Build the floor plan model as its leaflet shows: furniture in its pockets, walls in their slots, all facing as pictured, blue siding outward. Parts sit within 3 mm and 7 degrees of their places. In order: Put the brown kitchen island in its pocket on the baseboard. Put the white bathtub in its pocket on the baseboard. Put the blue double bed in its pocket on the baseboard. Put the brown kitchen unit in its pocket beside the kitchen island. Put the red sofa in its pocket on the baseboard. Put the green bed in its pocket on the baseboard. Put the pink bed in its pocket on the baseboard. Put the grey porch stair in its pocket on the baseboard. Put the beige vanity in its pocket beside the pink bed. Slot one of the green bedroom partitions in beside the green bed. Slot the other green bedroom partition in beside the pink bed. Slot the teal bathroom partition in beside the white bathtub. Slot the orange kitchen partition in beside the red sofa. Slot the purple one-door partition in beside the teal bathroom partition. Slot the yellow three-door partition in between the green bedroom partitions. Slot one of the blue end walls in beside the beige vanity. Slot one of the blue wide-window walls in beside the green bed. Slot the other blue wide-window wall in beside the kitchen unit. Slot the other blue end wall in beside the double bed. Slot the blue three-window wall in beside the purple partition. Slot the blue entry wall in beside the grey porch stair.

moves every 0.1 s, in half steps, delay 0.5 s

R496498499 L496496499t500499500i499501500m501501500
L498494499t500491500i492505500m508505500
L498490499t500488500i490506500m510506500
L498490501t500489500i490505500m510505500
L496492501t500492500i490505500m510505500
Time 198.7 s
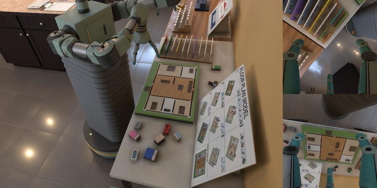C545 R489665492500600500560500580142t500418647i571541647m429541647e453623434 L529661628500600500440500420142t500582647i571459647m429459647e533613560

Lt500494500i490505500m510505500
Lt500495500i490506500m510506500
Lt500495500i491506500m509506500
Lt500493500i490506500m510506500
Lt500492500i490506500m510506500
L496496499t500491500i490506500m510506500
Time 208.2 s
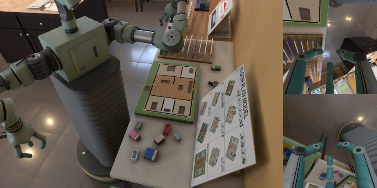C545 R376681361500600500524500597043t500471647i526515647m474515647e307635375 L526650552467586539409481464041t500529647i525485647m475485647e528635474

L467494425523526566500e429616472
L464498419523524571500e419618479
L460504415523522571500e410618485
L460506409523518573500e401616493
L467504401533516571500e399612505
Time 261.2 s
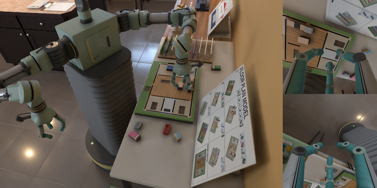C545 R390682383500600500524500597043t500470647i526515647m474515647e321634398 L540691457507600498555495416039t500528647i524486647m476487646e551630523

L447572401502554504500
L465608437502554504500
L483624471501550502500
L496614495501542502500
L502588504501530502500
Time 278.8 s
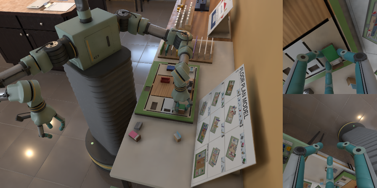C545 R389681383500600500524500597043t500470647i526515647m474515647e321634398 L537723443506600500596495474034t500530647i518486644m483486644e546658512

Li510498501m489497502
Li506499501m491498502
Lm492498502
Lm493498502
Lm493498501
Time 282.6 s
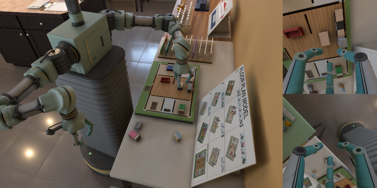C545 R425682373500600500489500599043t500470647i526515647m474515647e354634364 L543706480505600502599495509044t500530647i526485646m474485647e529647547

hold
R518512516500494500500 L491490524500498500500
R541530529500486500500 L481484548500496500500
R573552550500472500500 L470476585498492500500
R594564564498462500500 L463470607498490502500
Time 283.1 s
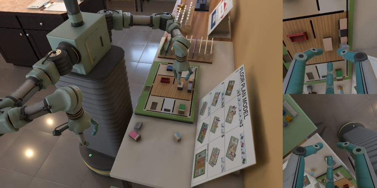C545 R429681372500600500486500599043t500470647i526515647m474515647e360634360 L543706484505600502599495512044t500530647i526485646m474485647e526647552

R608574573500452500500 L457464625498486502500
R612580577500448500500 L453460631498484504500
R612582575500446498500 L451460631498484502500
R612584575500446498500 L449460633500482504500
R608582571500450498500 L449460633500482504500
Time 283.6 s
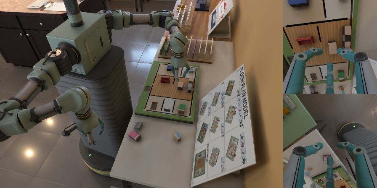C545 R436687377500600500476500597043t500470647i526515647m474515647e367634357 L539704492505600502599494515044t500530647i526485646m474485647e525646559

R600580567500454498500e639544526 L449460633500482504500
R579570554500466498500e609534527 L451460633500482504500
R557558539500476498500e577530524 L451460633500482502500
R529536519500488498500 L449460633500484502500
R510516508500494498500 L449460629500484502500
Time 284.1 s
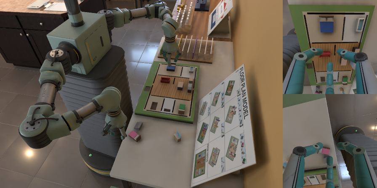C545 R461705393499600500441500581043t500470647i526515647m474515647e399641354 L529696520504600501596496527044t500530647i526485646m474485647e517642586

R500502500 L451460623500486504500
L455464615500488504500
L462470595500490502500
L472478571500492502500
L483486540
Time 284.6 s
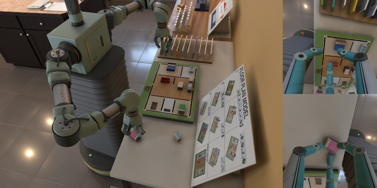C545 R475719403500600500425500566043t500470647i526515647m474515647e421649358 L519688549502600500592498539044t500530647i526485646m474485647e497637612

hold
hold
hold
hold
hold
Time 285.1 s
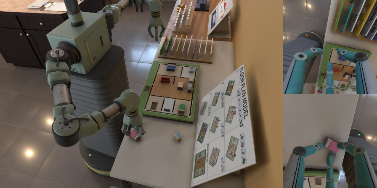C545 R475719403500600500425500566043t500470647i526515647m474515647e421649358 L511682570500600500588500547044t500530647i526485646m474485647e474633628

L496496498
R496498498
hold
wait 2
R498510498
R498524496
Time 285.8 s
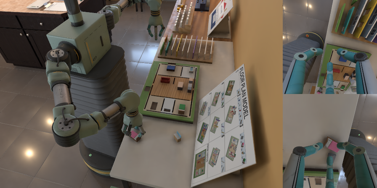C545 R475719403500600500425500566043t500470647i526515647m474515647e421649358 L511681571500600500588500547044t500530647i526485646m474485647e471633629

R498536496500502500500
R496540496t500505500i496498500m504498500
R498536498t500506500
R498528498i496497500m504497500
R498516500t500502499i499499499m501499499
Rt500504498i494497498m505497498
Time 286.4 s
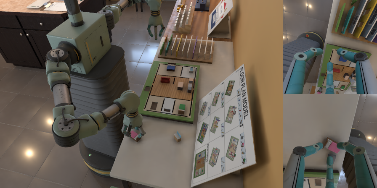C545 R475721402500600500425500566043t500470647i526515647m474515647e421650359 L511681571500600500588500547044t500530647i526485646m474485647e472633629

Rt500506497i492496497m508496497
hold
Ri492497497m508497497
Rt500505498
Ri492497497
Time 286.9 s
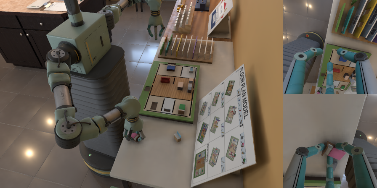C545 R475728402500600500425500567035t500476647i523513647m477513647e421654359 L511681571500600500588500547044t500530647i526485646m474485647e472633629

Rm508497497
hold
Rt500506498i491496497m509496497
hold
R498496500
R498488500i490496496m510496496
R498478500500502500500
R504454506500516500500
R514438518500532500500i489496496m511496496
R545438545500552500500
R572454570500564500500t500506498
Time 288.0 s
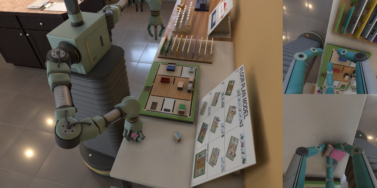C545 R475728402500600500425500567032t500478646i522512646m478512646e421654359 L511681571500600500588500547044t500530647i526485646m474485647e472633629

R589474598500572500500
R589488612500574500500
R575496624500576500500
R561498630500576500500
R541498633500574500500
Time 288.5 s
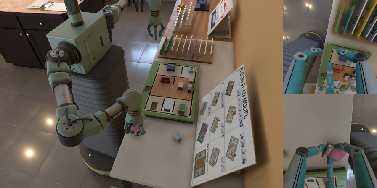C545 R479718406500600500440500580031t500478646i522512646m478512646e424651360 L510681571500600500588500547044t500530647i526485646m474485647e472633629

R527500627500568500500
R515508604500556500500
R508514574500542500500e541522557
R503516540500526498500e523508531
R500514516e512498514
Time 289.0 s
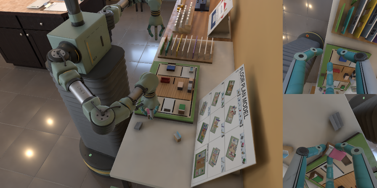C545 R497717431500600500492500600031t500479646i522512646m478512646e449658375 L511681571500600500588500547044t500530647i526485646m474485647e472633629

R498508502t500505498i488497495m512496495
hold
hold
hold
R496504496502500500500
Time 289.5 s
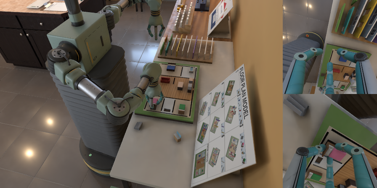C545 R500719450499600499527501596031t500479646i522512646m478512646e462664391 L511681571500600500588500547044t500530647i526485646m474485647e472633629

R496510494504500498500
R496514494
R496512496
R496510498
R498510498t500503499i491497497m509497497
Rt500501500i497499499m503499499
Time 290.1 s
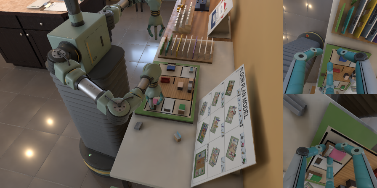C545 R500720450500600500527500596031t500479646i521512646m478512646e462664391 L511681571500600500588500547044t500530647i526485646m474485647e472633629

Rt500499500i501500500m499500500
Rt500498500i502501500m498501500
Rt500497500i502502500m497502500
R498498500t500496500i503503500m497503500
Rm498502500
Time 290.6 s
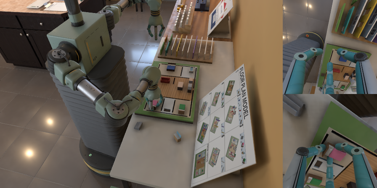C545 R500723449501600501527499596031t500479646i521512646m478512646e460666390 L511681571500600500588500547044t500530647i526485646m474485647e472633629

Rt500498500m499501500
Rt500497500
Rt500496500m499500500
Rt500497501
Rt500498501i500500501m499501501
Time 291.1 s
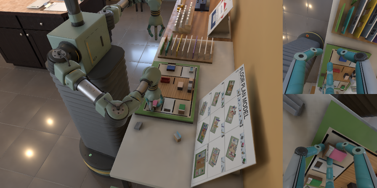C545 R500724449501600501527499596037t500476646i524513646m476513646e460666390 L511681571500600500588500547044t500530647i526485646m474485647e472633629

hold
Rt500499500
hold
Rt500498500
Rt500496500i504502500m497502500
Rt500494500i507504500m495503500
Ri508504500
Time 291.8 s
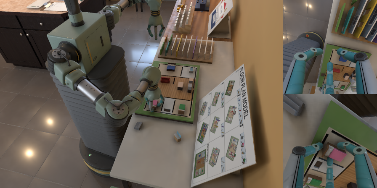C545 R500724449501600501527499596045t500470646i526515647m473516647e460666390 L511681571500600500588500547044t500530647i526485646m474485647e472633629

Ri506503499
Ri504502499
Ri501500500
Ri498499500
Rt500499500
Ri498499500
Rm499500499
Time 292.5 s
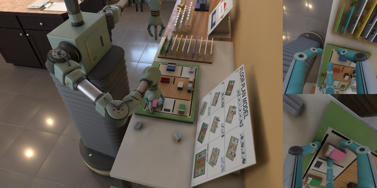C545 R500724449501600501527499596058t500464646i534519646m469518647e460666390 L511681571500600500588500547044t500530647i526485646m474485647e472633629

R496496498
R496488500m499500500
R498474498500496500500
R500454488500474500500
R499442472500450500500
R495452446500428500500
R490470424500420500500
R478488411500416500500
R466494411500416498500
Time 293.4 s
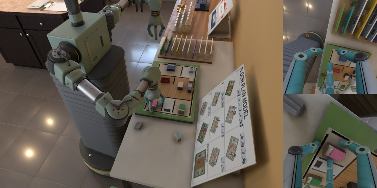C545 R500722449501600501527499596058t500463646i532518646m468518646e460665390 L511681571500600500588500547044t500530647i526485646m474485647e472633629

R448498419498414498500
R436500430498414498500
R428504440498414500500
R427512448500416500500
R441528462500424502500
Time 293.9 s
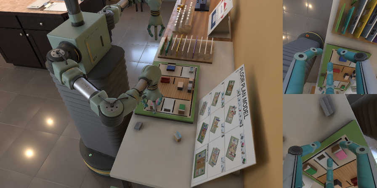C545 R499714438500600501480499598058t500463646i532518646m468518647e456654381 L511681571500600500588500547044t500530647i526485646m474485647e472633629

R459540475498436500500
R480536489498458500500
hold
hold
hold
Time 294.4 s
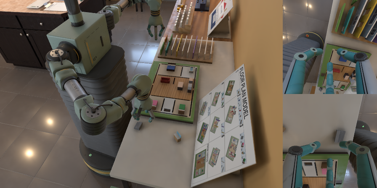C545 R486715423501600500425500566058t500463646i532518646m468518647e442648368 L510681571500600500588500547044t500530647i526485646m474485647e472633629

R498498500
hold
hold
hold
R498508498
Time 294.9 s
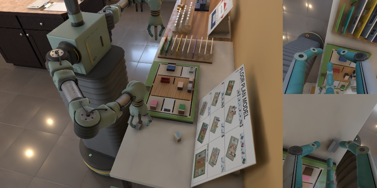C545 R481721419500600500409500541058t500463646i532518646m468518647e438648366 L511681571500600500588500547044t500530647i526485646m474485647e472633629

R498518498
R496530498
R496532498t500504500i497498500m504498500
R496530498i496498500
R498522498t500505500m504498500
R498512500t500504500i496498500m504498500
Rt500501500i499499500m502499500
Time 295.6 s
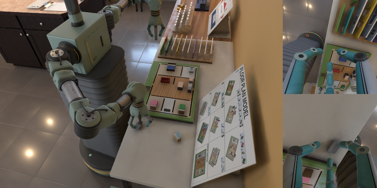C545 R481723419500600500409500541058t500463646i532518646m468518647e438649366 L511681571500600500588500547044t500530647i526485646m474485647e472633629

Rt500503499i494497499m506497498
Rt500504499i492496498m508496498
Rt500506498i490495497m510495496
Ri490496496m510495496
Rt500503499m510496497
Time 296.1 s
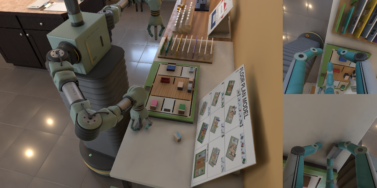C545 R481729419500600500409500541050t500468646i529517646m471516647e438653366 L511681571500600500588500547044t500530647i526485646m474485647e472633629

hold
hold
hold
hold
hold
